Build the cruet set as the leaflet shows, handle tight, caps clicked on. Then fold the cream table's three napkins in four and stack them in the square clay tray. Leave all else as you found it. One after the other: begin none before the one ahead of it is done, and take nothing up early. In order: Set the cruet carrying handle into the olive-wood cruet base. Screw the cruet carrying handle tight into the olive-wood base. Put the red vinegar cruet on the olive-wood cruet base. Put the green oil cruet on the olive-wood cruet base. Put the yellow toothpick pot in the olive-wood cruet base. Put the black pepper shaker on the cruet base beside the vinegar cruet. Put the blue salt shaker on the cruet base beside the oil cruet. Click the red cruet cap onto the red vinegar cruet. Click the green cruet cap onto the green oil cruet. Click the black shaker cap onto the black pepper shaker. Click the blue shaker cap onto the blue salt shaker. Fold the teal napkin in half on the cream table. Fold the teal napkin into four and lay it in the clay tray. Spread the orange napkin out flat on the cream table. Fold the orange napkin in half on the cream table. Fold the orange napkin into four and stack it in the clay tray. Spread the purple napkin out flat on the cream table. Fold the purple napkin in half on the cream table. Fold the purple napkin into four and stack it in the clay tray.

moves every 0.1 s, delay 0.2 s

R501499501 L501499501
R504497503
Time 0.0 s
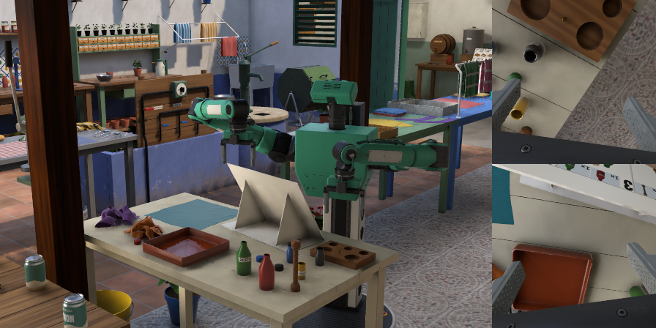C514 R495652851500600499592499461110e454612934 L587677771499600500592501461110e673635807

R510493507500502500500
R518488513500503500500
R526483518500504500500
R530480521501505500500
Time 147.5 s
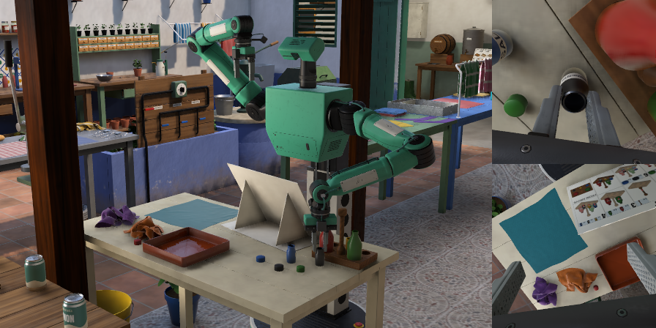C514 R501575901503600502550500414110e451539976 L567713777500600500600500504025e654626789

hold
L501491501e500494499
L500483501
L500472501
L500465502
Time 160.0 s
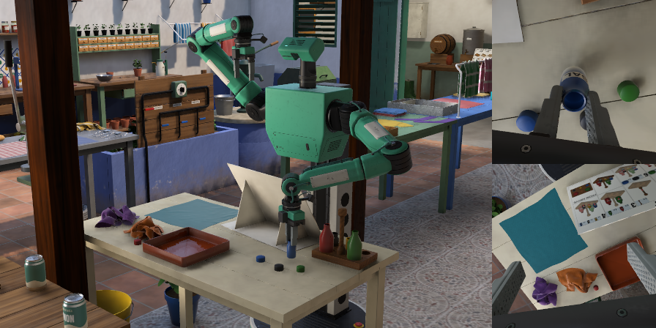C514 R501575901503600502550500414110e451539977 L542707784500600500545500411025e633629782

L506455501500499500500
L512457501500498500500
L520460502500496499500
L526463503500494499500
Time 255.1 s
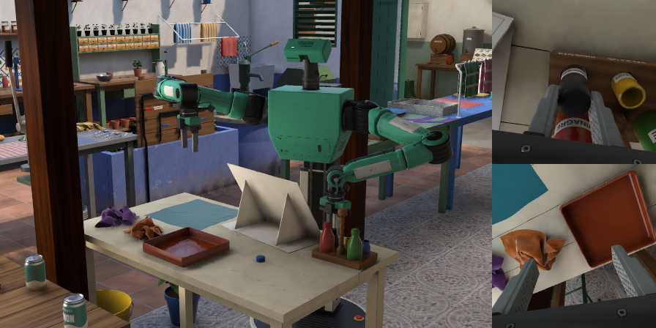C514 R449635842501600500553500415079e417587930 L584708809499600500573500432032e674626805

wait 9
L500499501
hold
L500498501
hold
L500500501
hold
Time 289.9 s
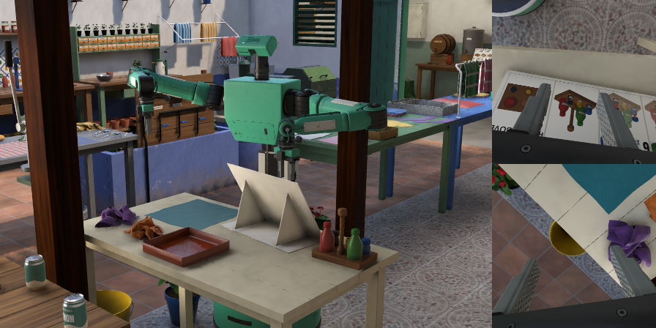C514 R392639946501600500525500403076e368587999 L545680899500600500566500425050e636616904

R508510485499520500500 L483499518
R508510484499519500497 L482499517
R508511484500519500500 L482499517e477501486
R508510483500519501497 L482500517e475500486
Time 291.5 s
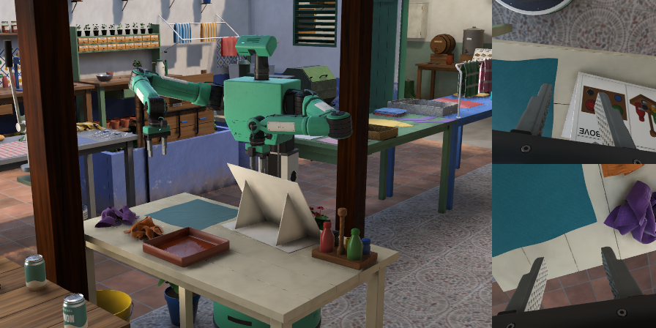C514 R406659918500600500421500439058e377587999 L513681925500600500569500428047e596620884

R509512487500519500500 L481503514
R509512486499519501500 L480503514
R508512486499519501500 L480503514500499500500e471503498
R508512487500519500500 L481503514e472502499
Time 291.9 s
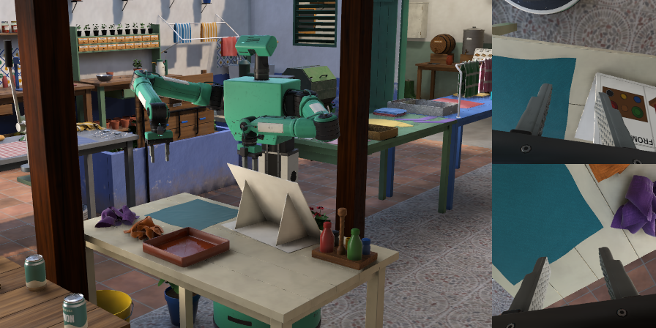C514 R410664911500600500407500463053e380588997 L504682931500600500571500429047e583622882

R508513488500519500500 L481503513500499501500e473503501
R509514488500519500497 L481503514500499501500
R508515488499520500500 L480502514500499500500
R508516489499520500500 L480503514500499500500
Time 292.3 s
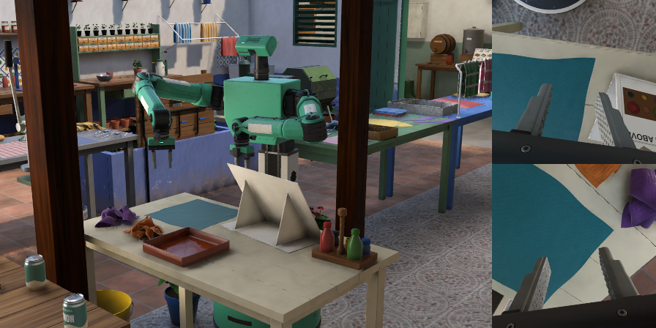C514 R413670905500600500401500490053e384590990 L496684936500600500571500430047e571623882

R508517490500519500500 L480503514500498500500
R508518490500519501500 L481503514
R508518490500519501500 L481503513
R508519491500519500497 L481504513500499501500
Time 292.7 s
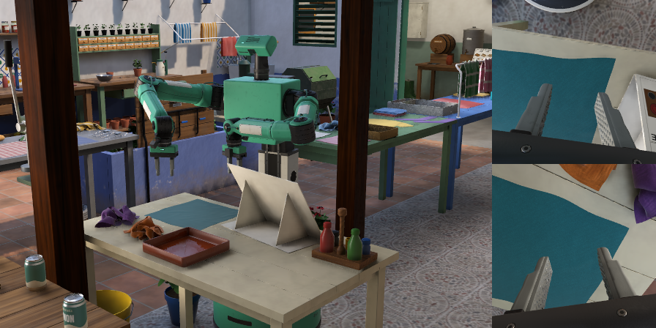C514 R416677900500600500402500519050e387593984 L487686941500600500573500431047e559626883

R508519492499519500500 L481506513
R507519492499519500500 L482508512500499500500
R507518492500518500500 L485511509
R506515493500516500500 L489512506
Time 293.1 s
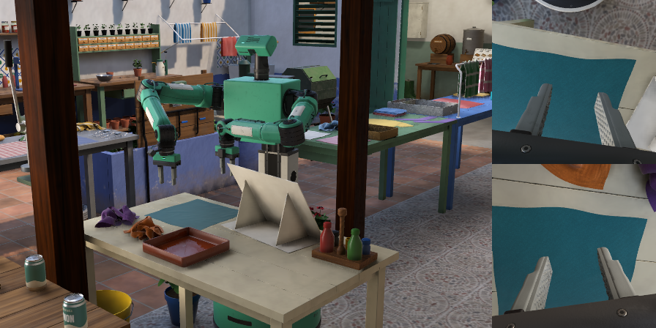C514 R419685896500600500411500545050e391597979 L479688946500600500574500433047e548628885

R506511495500512501500 L493511503
R505507497499508501500 L496508502e496503502
R502503499e505502495 Le498498501
R501500500500501500500 L500500501
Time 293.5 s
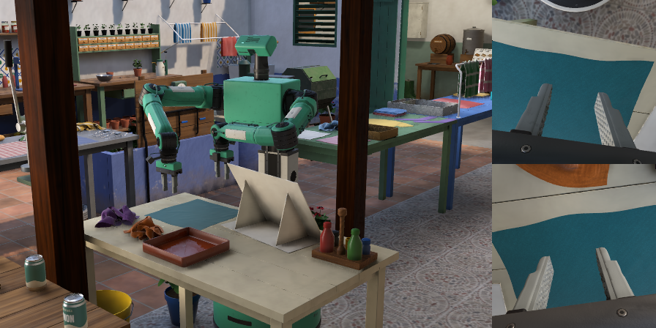C514 R421692893500600500423500564047e394601975 L473692949501600500574500433047e542632888

hold
R501499501
hold
hold
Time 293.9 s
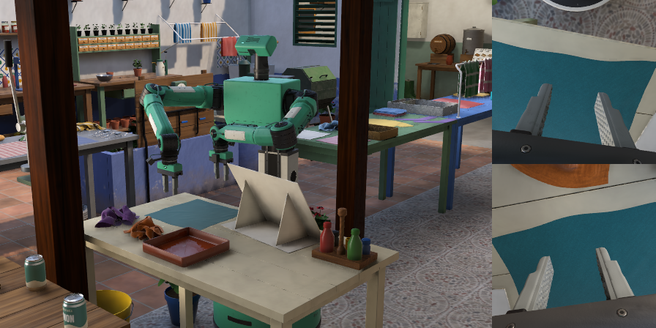C514 R422693892500600500426500567047e395601974 L473694949500600500574500433047e542631888

R500505501 L499505501
R500512501 L498513502
R500521502 L497521502
R499527503 L497526501
R499531503 L496530502499500501500
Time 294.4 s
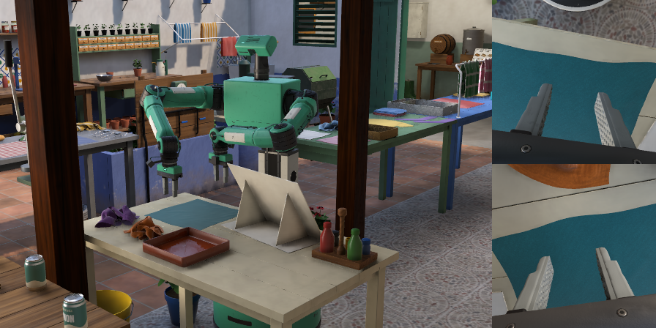C514 R422697892500600500426500567047e395603973 L472697949500600500574500433047e541633888

R499531502 L496531502
R499532503 L496532502
R499532503 L496532502
R500530502 L498530502e498515506
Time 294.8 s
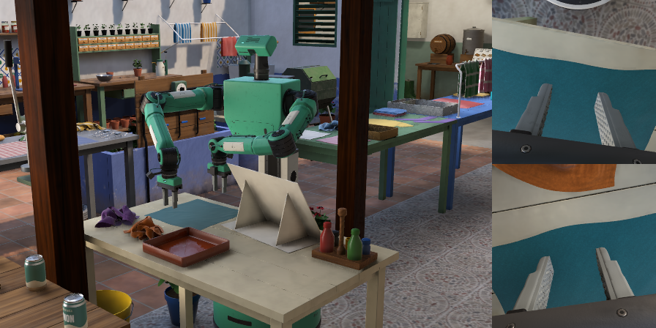C514 R421710893500600500426500567047e396610972 L470710949500600500574500433047e540640890

R501526501 L499526501e499512505
R501519501 L500519500e500509503
R501513501 L501513501
R500506501499500500500 L501506501
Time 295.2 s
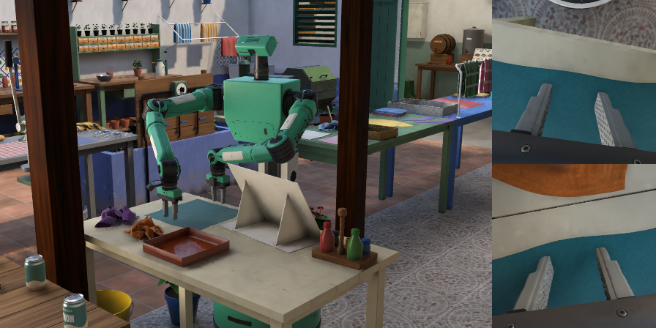C514 R421722894500600500426500567047e398619970 L469722950500600499574500433047e539646893

R501501501
hold
hold
hold
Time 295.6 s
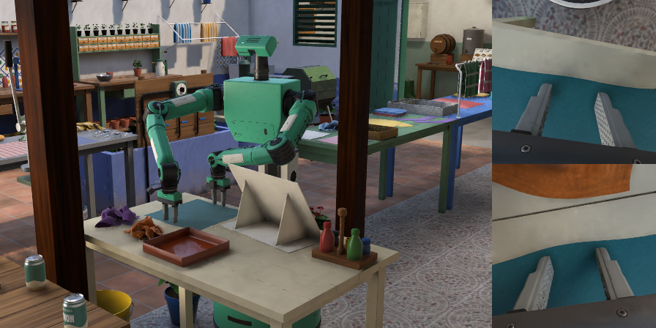C514 R421725894500600500426500567047e398621970 L469725950500600500574500433047e539648894

hold
L501500501
R500501501 L501501501
R500502501 L501502501
R501503501 L501502500
R501502501 L501502500
R501502501 L500502501
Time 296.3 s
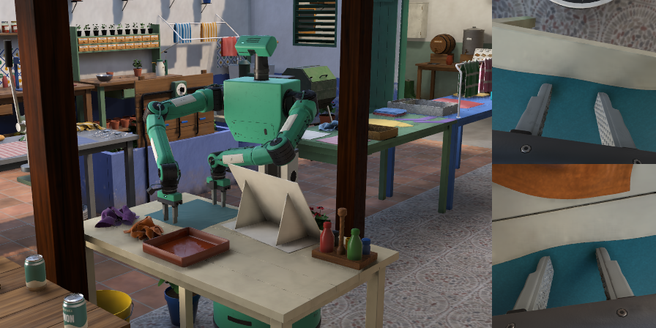C514 R420726894500600500426500567047e398622970 L469725950500600499574500433047e539649894

R501503501 L500502501
L500502501
R501502501500500500490 L501503500500500500490
R501502501500500500490 L501502500500500500490
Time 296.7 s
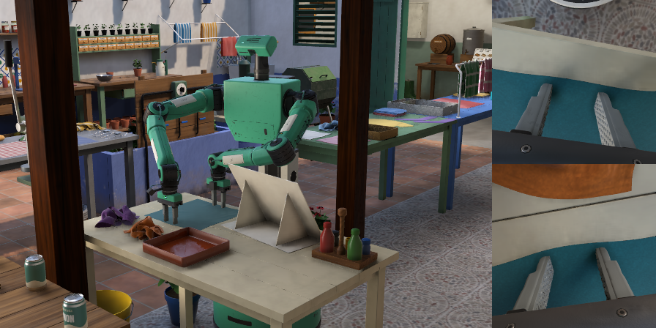C514 R421726894500600499426500567047e399622970 L469726950500600499574500433047e539649894

R501502501500500500490
hold
hold
hold
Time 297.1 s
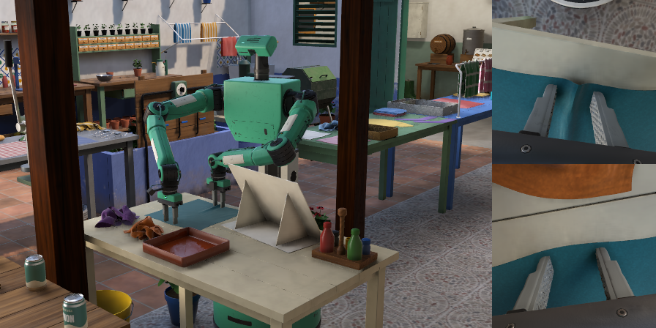C514 R421726894500600499426500567047e399622970 L469726950499600500574500433037e540649894

R500502501501500500495 L501502500500499500495
hold
hold
R500502501500500500500
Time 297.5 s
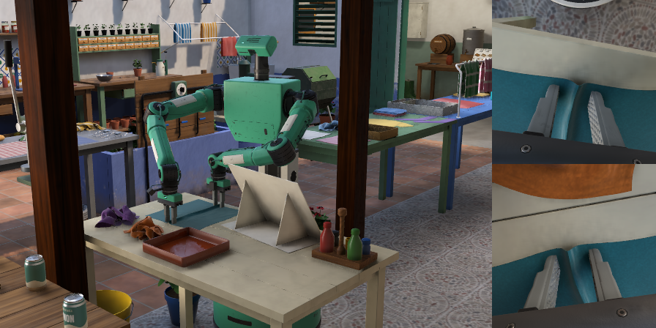C514 R421726894500600500426500567032e399622970 L469726950499600500575500433032e540649894

R500502501500500500492 L501502501500500499493
hold
hold
hold
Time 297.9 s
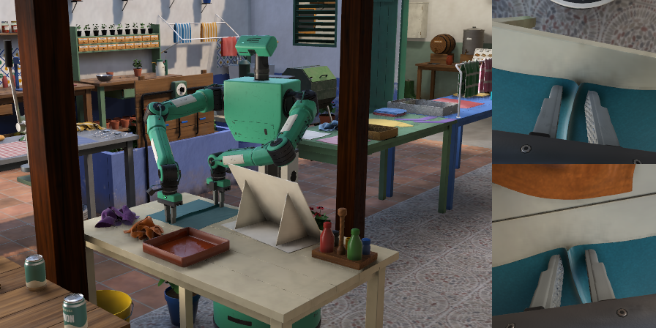C514 R421726893500600500426500567024e399622970 L469726950500600500575500434025e540649894

R501502501500500500494 L501502500500500500493
hold
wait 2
R500502501500500500493 L501502500499500500493
hold
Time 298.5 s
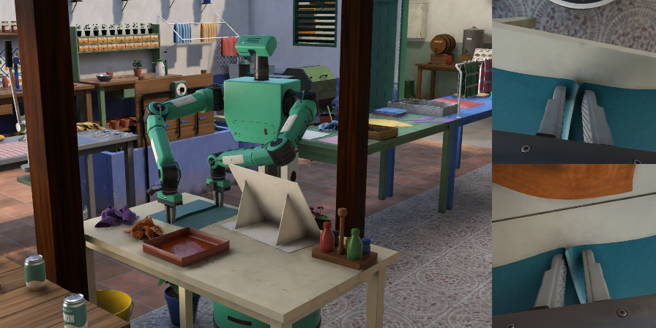C514 R421726893500600500426500567019e399622970 L469726950500600500575500433018e540649894

L501502501500500500500
hold
R500503501500500500495 L501502500500500500496
hold
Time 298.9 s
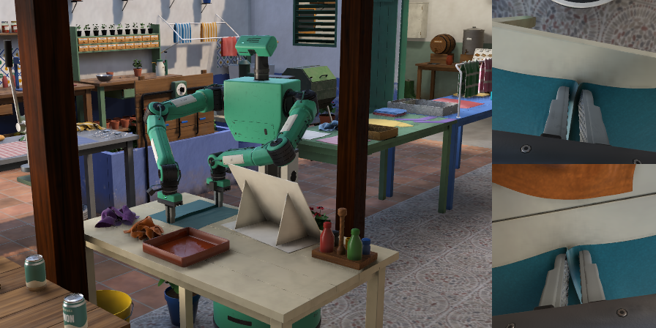C514 R421726893500600499426501567012e399622970 L469726950499600499575500433012e539649894

R500502502
hold
L501503500500500500495
hold
L501502501
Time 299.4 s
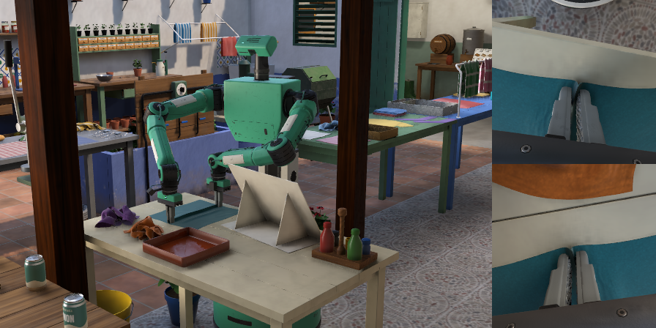C514 R421726893500600499425501567006e399622970 L469726950499600500575500433007e539649894

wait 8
R500503502
hold
hold
R500502502
hold
hold
hold
hold
hold
hold
R500503502
hold
hold
R500502502
hold
hold
hold
hold
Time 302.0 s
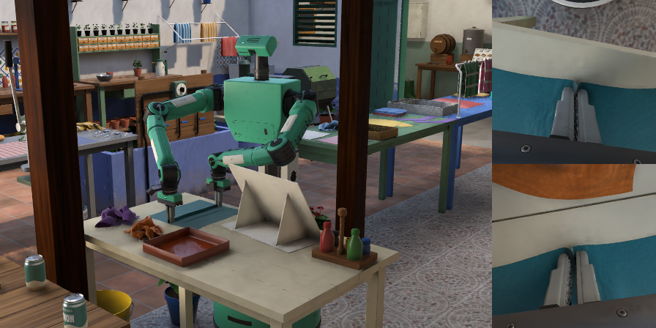C514 R421726893500600499425501567006e399622970 L469726950499600499575500433002e539649894

hold
R500503501
hold
R500502502
L501503500
hold
L501502501
hold
R500503502
hold
hold
R500502502
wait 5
R500503501
hold
R500502502
L501503500
hold
L501502501
hold
R500503501
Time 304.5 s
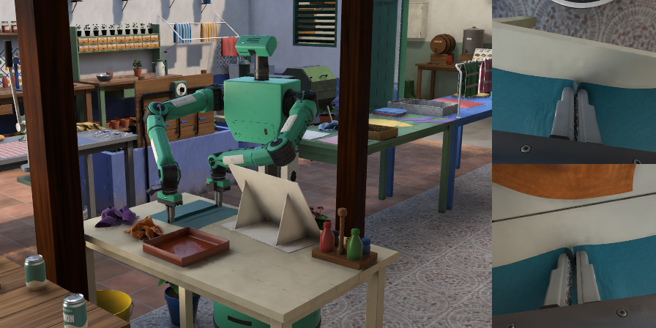C514 R421726893500600499425501567006e399622970 L469726950499600500575500433002e540649894

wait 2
R500502502 L501501500
R500501502 L501500500
R500500501 L501499501
R500498502 L501498501
R500495502500500500495 L501495501
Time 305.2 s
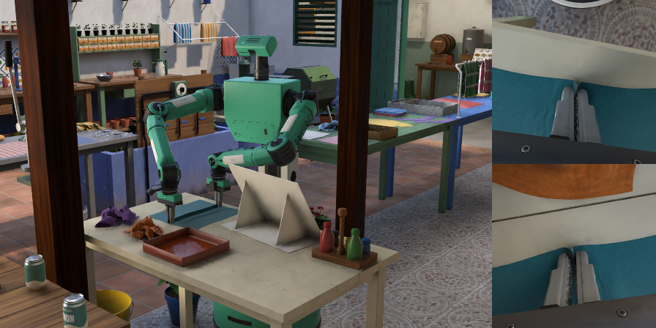C514 R421726893500600499425501567006e399622970 L469726950499600500575500433002e540649894

R501491501 L501491501
R501487501 L501487501
R501484501 L500485500
R500482500 L500483500
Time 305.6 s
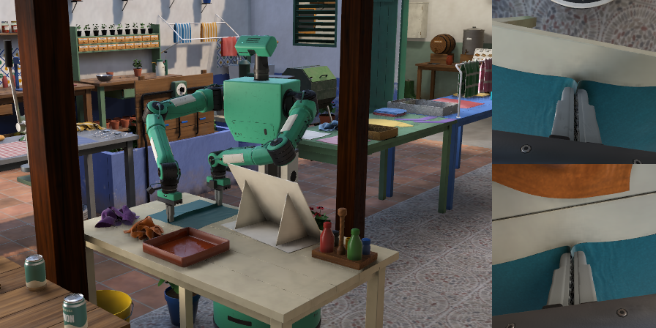C514 R421724894500600499425501567002e398621970 L469724950499600500575500433002e540649894

R501483500 L500483501
R501489501 L501489501
hold
hold
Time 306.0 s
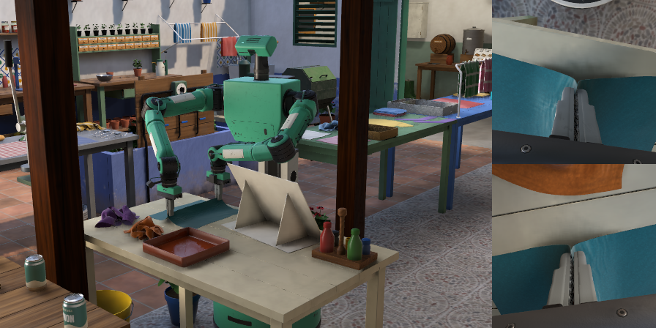C514 R421718894500600499425501567002e397617971 L469717950499600500574500433002e540646892

hold
R501494500 L501494501
R501488501 L501489501
R501481501 L501482501
R501478501501500500500 L501478501500500499500e497486497
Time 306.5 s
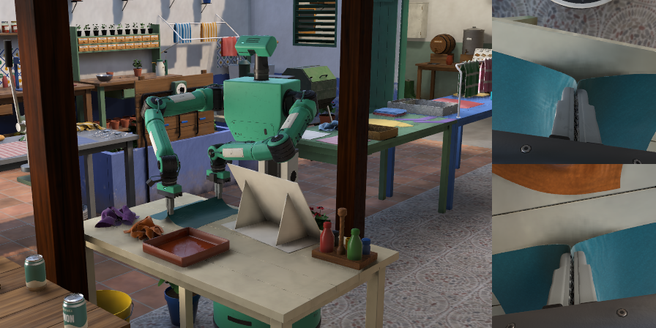C514 R421716893500600499425501567002e396616972 L469716950499600500575500433002e540645892

R500474500 L500475500e497483496
R501473500 L500474500
R501472501 L501473501
R501472501 L501473501
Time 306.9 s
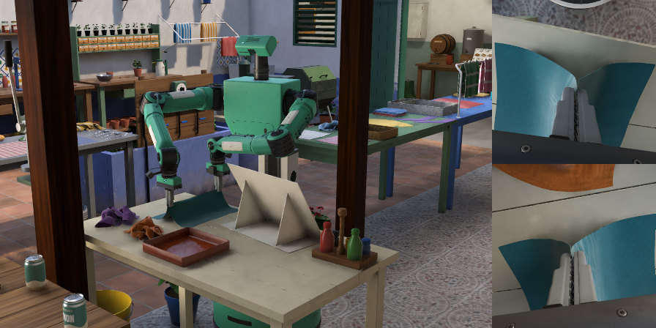C514 R421707893500600500425500567002e395611973 L469707950500600500575500433002e539640891

R500472501 L500473501
R499473502 L500474501
R497475503 L499475502
R496479505 L499478503
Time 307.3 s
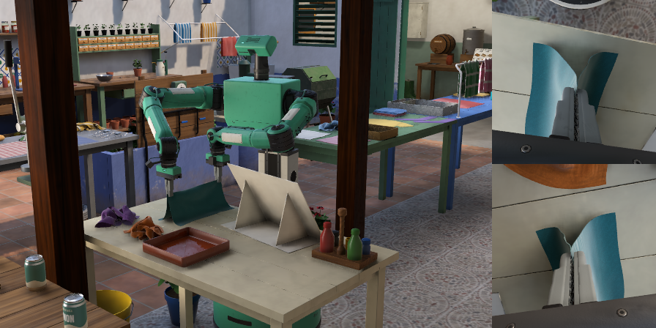C514 R421695894500600500425500567002e394604975 L469695950500600500575500433002e538634889

R497484505500500501500 L498484503
R498488504 L499489503
R499494503 L500494501
hold
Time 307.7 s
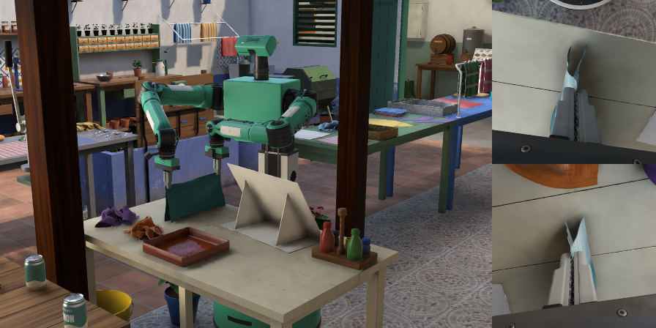C514 R419688895500600500425500567002e392599977 L468688951500600500575500433002e537630889

R501499501
hold
L501499501
hold
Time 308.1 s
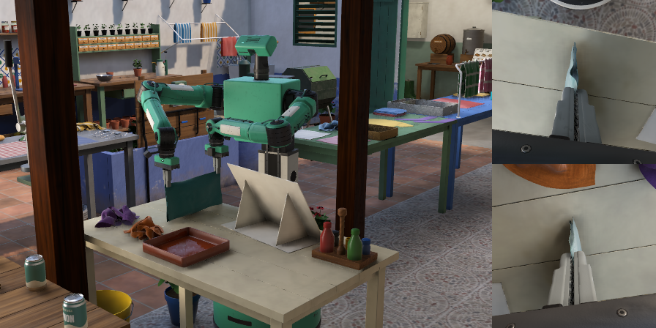C514 R419687895500600500425500567002e391598978 L468687951500600500575500433002e537629889

hold
hold
hold
hold
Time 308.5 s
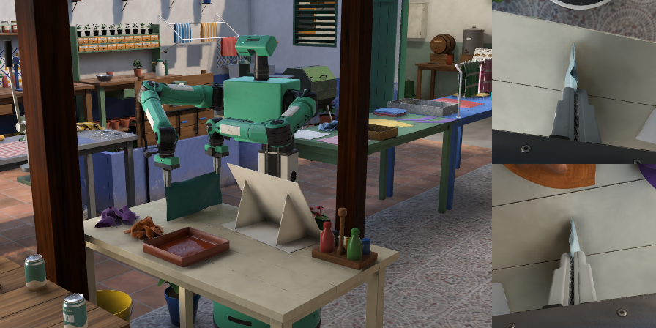C514 R419687895500600500425500567002e391598978 L468687951500600500575500433002e537629889

hold
hold
hold
hold
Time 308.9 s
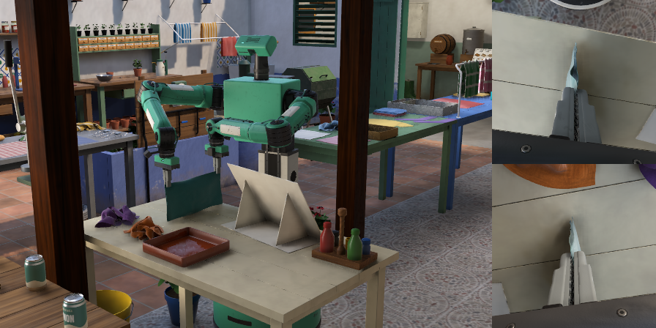C514 R419687895500600500425500567002e391598978 L468687951500600500575500433002e537629889

hold
hold
hold
R498501503 L498501503
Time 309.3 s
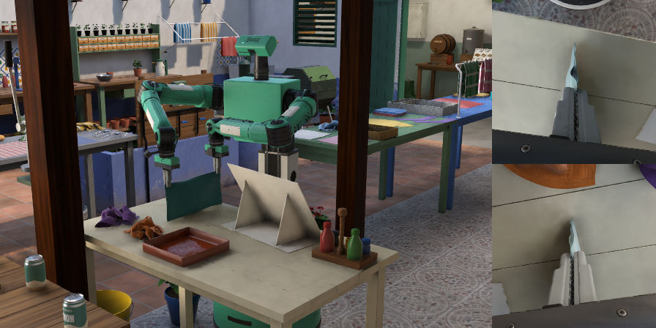C514 R419687895500600500425500567002e391598978 L468687951500600500575500433002e537629889

R495503506 L495504506500500499500
R492506509499500499500 L492506509499500499500
R491507510e494503507 L491507510e487501506
R490508511499501499500 L490508510499500500500
R490509511499500499500 L490509510499500499500
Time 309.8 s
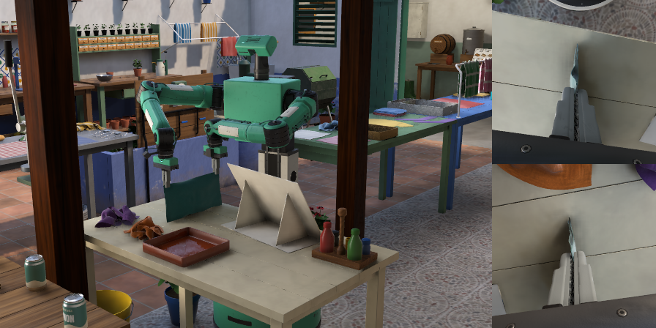C514 R417688897500600500425500567002e390599980 L466688952501600499575499433002e533630891

R489511512499500499500 L489511512499500499500
R488512512499500499500 L488512513499500499500
R487513513499500499500 L488514513499500499500
R487514514499500498500 L487515514499500499500
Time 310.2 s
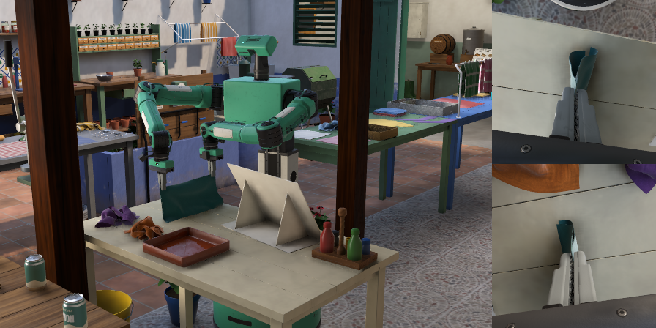C514 R412693901502600498426502567002e386600984 L461692957503600498575497433002e526631894

R486515515 L486515515499500499500
R486516515499500499500 L486515515498500499500
R486517515498500499500 L486516514
R487517515498500499500 L486517514499500499500
